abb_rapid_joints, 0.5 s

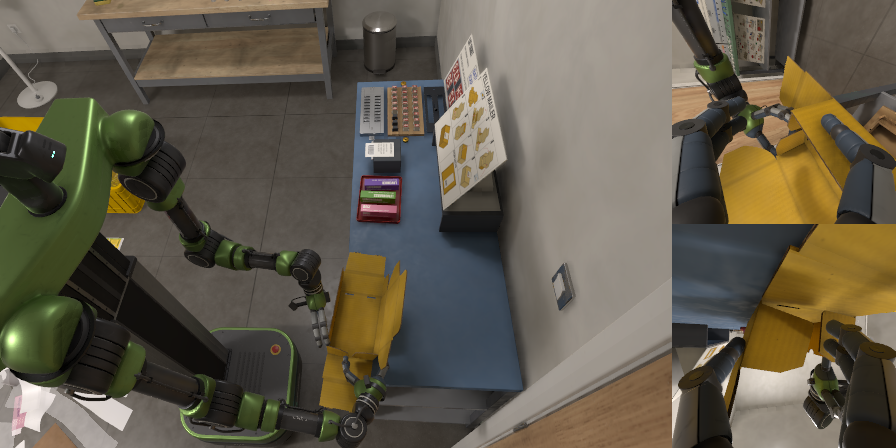R joints 7 16 60 -101 64 -31, 574 -63 849, -17 87 -46, -96 -25 -12, 89, tips 0 -53 148, 12 54 149, -12 53 149. L joints -14 -7 109 18 -89 -63, 456 -16 899, 22 -85 -47, -4 48 -88, 83, tips 0 51 146, 12 -49 147, -12 -49 147. Torso joints 667. Base. Camera 620 -424 2155, -10 54 -83, 100 4 -9
T_ROB_R: MoveAbsJ [6.7,16.3,60.2,-101.3,64.0,-31.2], vmax, fine, tool0;
T_ROB_R: g_MoveTo 89.1;
T_ROB_R: Set_thumb [0.0,-52.7,147.9];
T_ROB_R: Set_index [11.5,54.0,149.1];
T_ROB_R: Set_middle [-11.5,53.1,149.1];
T_ROB_L: MoveAbsJ [-13.7,-6.5,108.7,17.7,-88.9,-63.1], vmax, fine, tool0;
T_ROB_L: g_MoveTo 83.3;
T_ROB_L: Set_thumb [0.0,51.1,145.5];
T_ROB_L: Set_index [11.5,-49.3,147.0];
T_ROB_L: Set_middle [-11.5,-49.3,146.6];
Set_torso [667.4];
Set_base [0.0,0.0,0.0];

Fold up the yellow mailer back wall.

T_ROB_R: MoveAbsJ [6.6,21.2,52.5,-97.6,67.2,-42.6], vmax, fine, tool0;
T_ROB_R: g_MoveTo 101.0;
T_ROB_R: Set_thumb [0.0,-63.2,143.8];
T_ROB_R: Set_index [11.5,54.9,146.3];
T_ROB_R: Set_middle [-11.5,58.9,145.4];
T_ROB_L: MoveAbsJ [-17.4,-5.3,107.4,15.1,-85.7,-54.3], vmax, fine, tool0;
T_ROB_L: g_MoveTo 82.7;
T_ROB_L: Set_thumb [0.0,50.3,145.6];
T_ROB_L: Set_index [11.5,-49.6,147.0];
T_ROB_L: Set_middle [-11.5,-49.2,146.4];
